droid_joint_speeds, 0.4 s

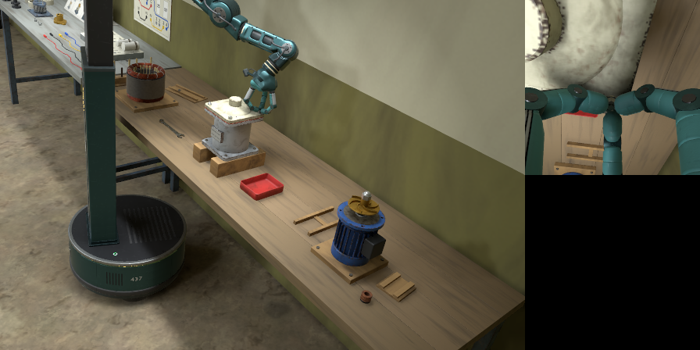R joints 42 53 28 -27 -112 -44, 418 -365 227, -1 -1 -100, 100 -2 -1, 9, tips 0 -14 136, 10 6 136, -12 7 137. Torso joints 834. Base. Camera -242 -1971 986, 35 79 -51, 94 -33 13

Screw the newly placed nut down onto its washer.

[-0.06, -0.27, 0.56, -0.33, 0.10, -0.78, 0.95, 0.000, -0.036, 0.023, 0.039, 0.024, 0.036, -0.045, 0.028, 0.038, 0.000, 0.000, 0.000, 0.000]
